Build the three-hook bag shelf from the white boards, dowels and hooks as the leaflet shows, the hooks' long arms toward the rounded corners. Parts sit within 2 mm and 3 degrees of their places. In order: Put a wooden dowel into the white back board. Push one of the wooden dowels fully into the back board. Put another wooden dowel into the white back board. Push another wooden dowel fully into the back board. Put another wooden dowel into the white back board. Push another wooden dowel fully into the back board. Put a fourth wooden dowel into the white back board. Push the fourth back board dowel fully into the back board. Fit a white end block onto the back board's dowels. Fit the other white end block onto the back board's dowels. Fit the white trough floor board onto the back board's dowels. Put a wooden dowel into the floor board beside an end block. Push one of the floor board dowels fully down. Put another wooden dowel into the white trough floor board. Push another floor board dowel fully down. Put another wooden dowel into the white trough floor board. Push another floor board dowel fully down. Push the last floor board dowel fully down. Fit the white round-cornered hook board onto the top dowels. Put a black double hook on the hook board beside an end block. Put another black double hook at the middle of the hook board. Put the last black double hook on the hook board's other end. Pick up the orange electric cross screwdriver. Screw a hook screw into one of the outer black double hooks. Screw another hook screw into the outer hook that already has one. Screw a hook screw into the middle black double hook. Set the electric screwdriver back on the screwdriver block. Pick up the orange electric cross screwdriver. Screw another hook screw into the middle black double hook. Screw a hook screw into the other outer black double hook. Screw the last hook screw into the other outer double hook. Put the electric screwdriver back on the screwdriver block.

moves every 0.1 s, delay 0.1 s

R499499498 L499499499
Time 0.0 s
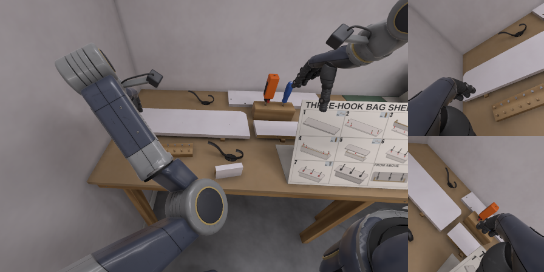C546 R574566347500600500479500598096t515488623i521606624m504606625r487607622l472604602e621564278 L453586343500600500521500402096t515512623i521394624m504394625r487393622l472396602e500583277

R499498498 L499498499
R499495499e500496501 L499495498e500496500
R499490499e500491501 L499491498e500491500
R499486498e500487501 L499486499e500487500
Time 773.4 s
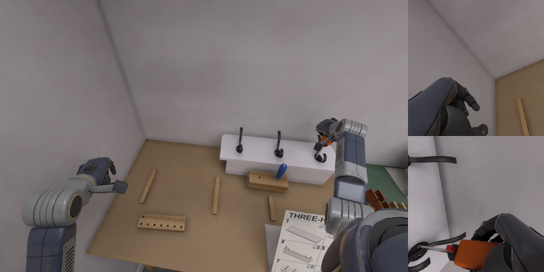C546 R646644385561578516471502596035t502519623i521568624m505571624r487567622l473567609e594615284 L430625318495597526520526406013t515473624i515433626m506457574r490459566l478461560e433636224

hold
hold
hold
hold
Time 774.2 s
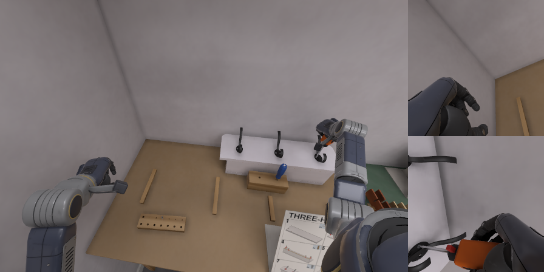C546 R646645385561578516471502596035t502519623i521568624m505571624r487567622l473567609e594615283 L430625318495597526520526406013t515473624i515433626m506457574r490459566l478461560e433636224

hold
hold
R502518494
R502514494
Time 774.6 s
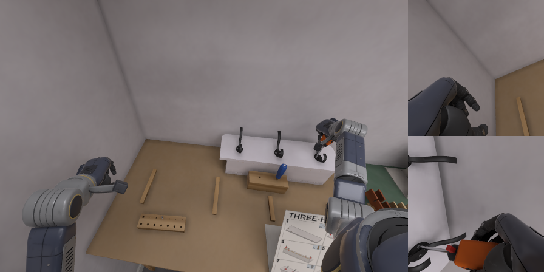C546 R646645385561578516471503596035t502519623i521567624m505571624r487567622l473568609e594615284 L430625318495597526520526406013t515473624i515433626m506457574r490459566l478461560e433636224

R502505494
R502496495
R502488496i499482494
R496481496499501501500
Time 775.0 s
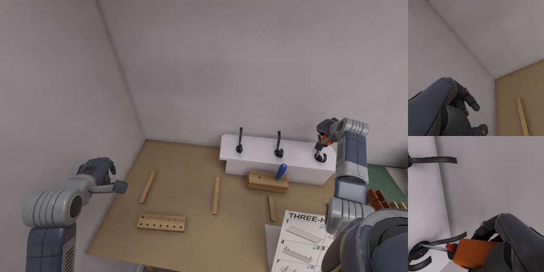C546 R645644383560579514472504596036t506519623i522569625m505571625r487566622l473567609e593615283 L430625317495597525520526406013t515473624i515433626m506457574r490459566l478461560e432636223

R485477494499498500500t507539486i499480493r501496499
R471479491498496500500
R458481488497494500500t504538486i499478493m500489496r501497499
R451482487497492500500e494510492
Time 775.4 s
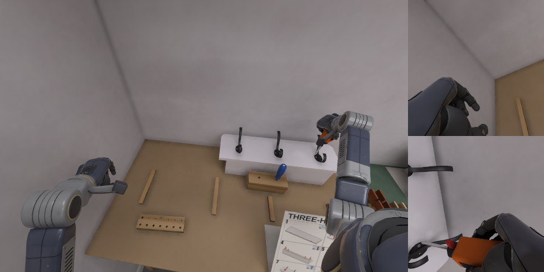C546 R639637381558580514469506595036t509520624i522570625m505572625r487566622l473567609e592616281 L430624317495597525520526406013t515473624i515433626m506457574r490459566l478461560e431636223

R449483486496491500500e494508493
R450483486496491500500t504538486
R449482486496491500500
R449482485496491500500
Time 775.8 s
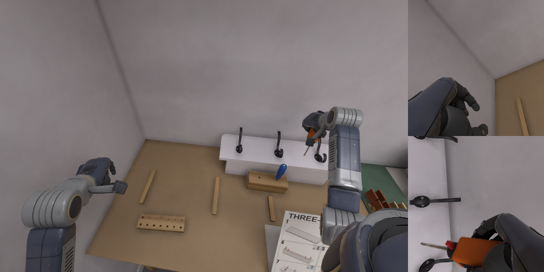C546 R618629375557580517458511590036t508520624i522570625m505572625r487567622l473567609e589620278 L430625317495597525520526406013t515473624i515433626m506457574r490459566l478461560e432636223

R448482485496491500500t504538487r501495498
R448483486496491501500
R448486486496491501500t503538487
R447488486496491500500
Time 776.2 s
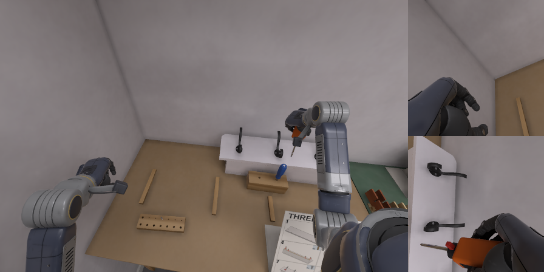C546 R596622370555581520446516583036t506520623i522570625m505572625r487567622l473567609e586622279 L430625317495597525520526406013t515473624i515433626m506457574r490459566l478461560e432636223

R447490485496491500500e494498509
R447493485495491500500t504538487i498481494r501494498e494498509
R447496485495491500500e491498510
R446497485496491500500e488499511
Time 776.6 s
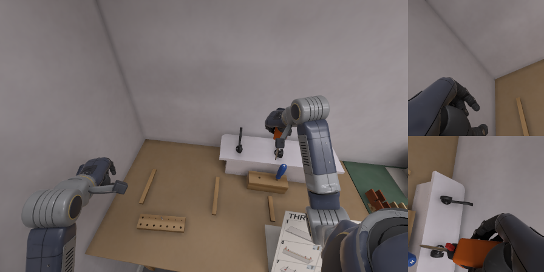C546 R574619364552582523435521574036t505520623i522569625m505572625r487567622l473567609e583621282 L430625317495597525520526406013t515473624i515433626m506457574r490459566l478461560e432636223

R447498485496491500500e487499512
R447498485496491501500t503538487l501499500e487498513
R447498486496491501500
R448498486497491500500
